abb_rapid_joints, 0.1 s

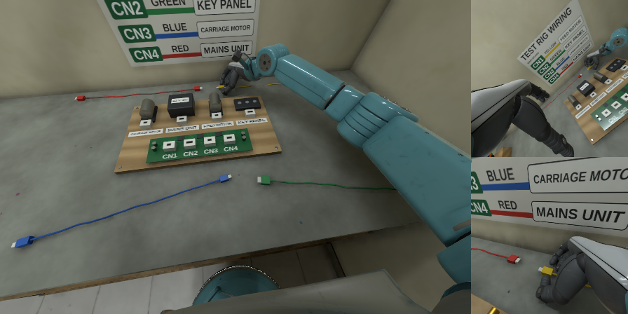R joints 92 19 -66 58 73 -43 46, 774 -38 798, 0 66 -75, 100 -1 0, 15, tips 17 26 106, 17 68 108, 6 44 74. L joints 139 46 -59 110 93 -115 63, 475 216 1105, 0 0 -100, -100 0 0, 96, tips 15 12 123, 21 -106 124, 4 -106 125. Torso joints 105. Base. Camera 238 -11 1141, 56 -8 -83, -15 -99 0
T_ROB_R: MoveAbsJ [91.8,18.6,-65.7,57.8,73.1,-43.1,46.2], vmax, fine, tool0;
T_ROB_R: g_MoveTo 14.6;
T_ROB_R: Set_thumb [17.2,26.1,106.4];
T_ROB_R: Set_index [17.1,67.8,107.5];
T_ROB_R: Set_middle [6.1,43.5,74.3];
T_ROB_L: MoveAbsJ [138.6,46.5,-59.2,110.4,93.3,-115.2,63.1], vmax, fine, tool0;
T_ROB_L: g_MoveTo 96.0;
T_ROB_L: Set_thumb [15.1,12.0,123.1];
T_ROB_L: Set_index [21.2,-105.7,124.2];
T_ROB_L: Set_middle [4.1,-106.2,125.3];
Set_torso [105.0];
Set_base [0.0,0.0,0.0];

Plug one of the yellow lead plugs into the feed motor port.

T_ROB_R: MoveAbsJ [91.7,18.6,-65.8,57.7,73.0,-43.1,46.2], vmax, fine, tool0;
T_ROB_R: g_MoveTo 9.7;
T_ROB_R: Set_thumb [17.2,30.1,106.4];
T_ROB_R: Set_index [17.1,63.9,107.5];
T_ROB_R: Set_middle [6.1,43.6,74.5];
